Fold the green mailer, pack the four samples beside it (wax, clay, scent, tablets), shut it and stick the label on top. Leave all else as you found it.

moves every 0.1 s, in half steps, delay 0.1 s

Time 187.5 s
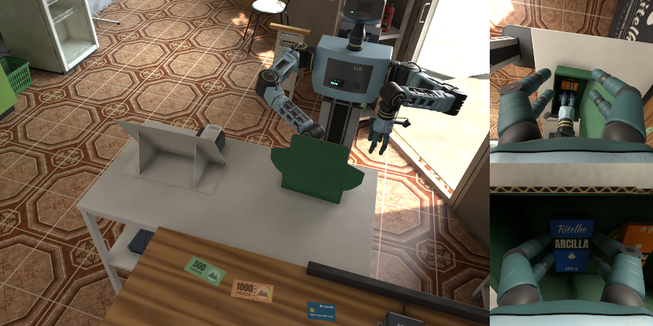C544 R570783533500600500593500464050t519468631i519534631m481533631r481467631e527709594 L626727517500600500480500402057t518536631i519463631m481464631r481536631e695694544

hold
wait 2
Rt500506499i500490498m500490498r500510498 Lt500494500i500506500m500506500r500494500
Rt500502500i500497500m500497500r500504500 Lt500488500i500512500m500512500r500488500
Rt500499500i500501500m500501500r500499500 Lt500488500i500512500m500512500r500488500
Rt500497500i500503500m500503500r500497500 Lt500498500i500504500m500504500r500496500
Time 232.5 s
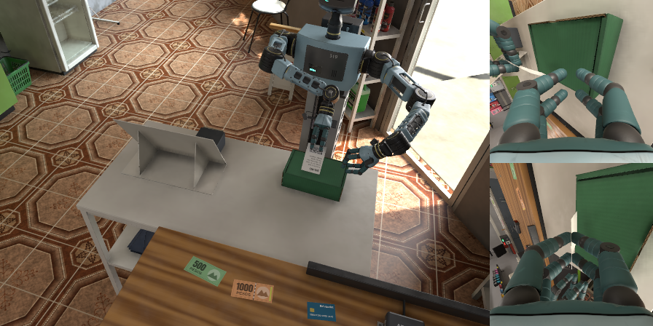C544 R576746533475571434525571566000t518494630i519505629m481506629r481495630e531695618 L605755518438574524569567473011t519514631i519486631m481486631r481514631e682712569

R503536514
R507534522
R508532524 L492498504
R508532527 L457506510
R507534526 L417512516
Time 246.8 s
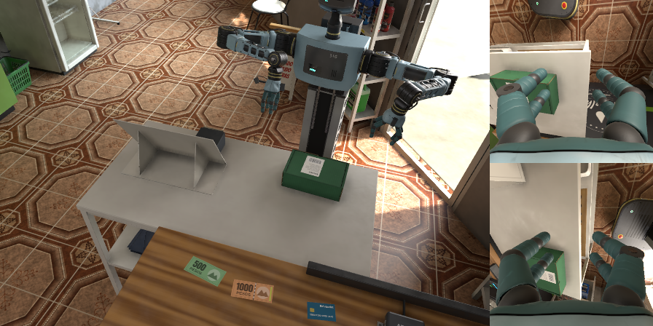C544 R531744598488594468534534588059t519462631i519538631m481537631r481463631e482694668 L645742548484598506592517464069t519543631i519457631m481457631r481543631e711704593

hold
hold
hold
hold
hold
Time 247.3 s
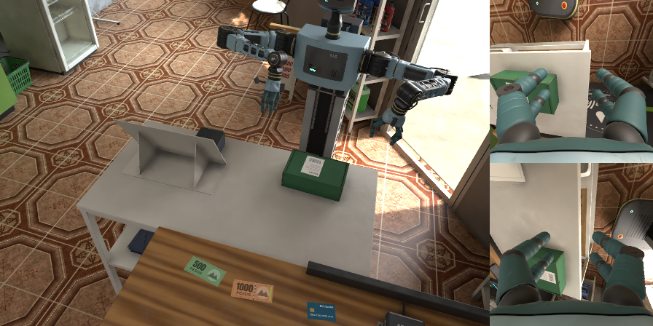C544 R531744598488594468534534588059t519462631i519538631m481537631r481463631e482694668 L645742548484598506592517464069t519543631i519457631m481457631r481543631e711704593

hold
hold
hold
hold
hold
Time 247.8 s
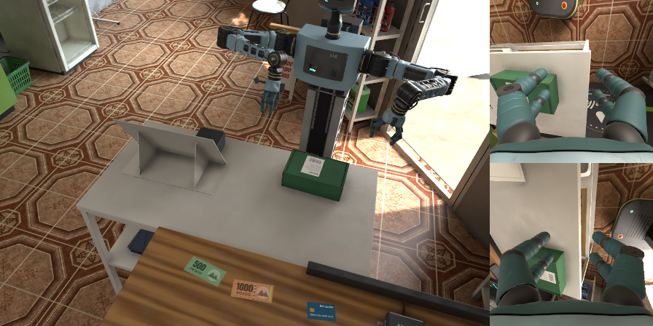C544 R531744598488594468534534588059t519462631i519538631m481537631r481463631e482694668 L645742548484598506592517464069t519543631i519457631m481457631r481543631e711704593

done
